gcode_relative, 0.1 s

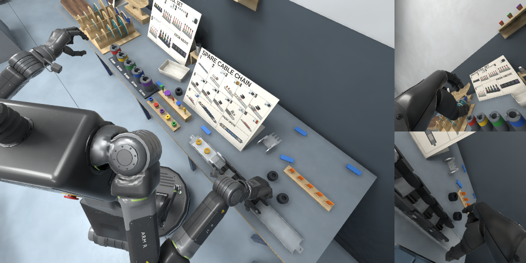R 13 -589 90, -33 -39 -86, 77 -64 0, 72, tips 15 -13 123, 15 106 124, 6 44 75, -10 40 66, -21 39 60. L 468 200 330, 68 -19 -71, -68 18 -71, 41, tips 15 -19 124, 24 -75 125, 6 -74 125, -10 -40 66, -22 -39 59. Base. Camera -117 -401 817, 45 11 -88, 16 -99 -3

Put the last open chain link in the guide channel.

T1 G91 G1 X0.7 Y0.5 Z0.3 A0.0 B0.0 C0.0 S71.8
T2 G91 G1 X0.8 Y0.7 Z-0.5 A-0.1 B0.1 C0.0 S41.0
M100 (base) -5.0 -10.3 0.9
